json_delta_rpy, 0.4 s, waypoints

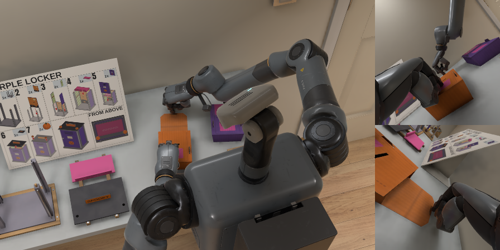R 603 3 22, 16 3 -99, 36 93 9, 0, tips 23 44 81, 24 49 124, 6 44 75, -13 40 67. L 417 71 56, 60 -23 -77, -72 27 -64, 0, tips 23 -44 81, 24 -47 124, 6 -44 75, -13 -41 67. Camera -444 333 1526, 53 -19 -83, -35 -94 0

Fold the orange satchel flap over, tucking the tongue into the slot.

{"right": {"position": {"x": 15.8, "y": -12.2, "z": -3.2}, "rotation": {"roll": 5.4, "pitch": 13.2, "yaw": 0.7}, "thumb": {"thumb_x": 0.0, "thumb_y": 0.3, "thumb_z": 0.1}, "index": {"index_x": 0.0, "index_y": -1.6, "index_z": -0.9}, "middle": {"middle_x": 0.0, "middle_y": 0.0, "middle_z": -0.1}, "ring": {"ring_x": 0.1, "ring_y": 0.0, "ring_z": -0.1}}, "left": {"position": {"x": 1.6, "y": 0.4, "z": -6.9}, "rotation": {"roll": 0.4, "pitch": 0.4, "yaw": 0.0}, "thumb": {"thumb_x": 0.1, "thumb_y": -0.6, "thumb_z": 0.1}, "index": {"index_x": 0.1, "index_y": 4.9, "index_z": -1.9}, "middle": {"middle_x": 0.0, "middle_y": 0.0, "middle_z": 0.3}, "ring": {"ring_x": -0.3, "ring_y": 0.0, "ring_z": -0.1}}}
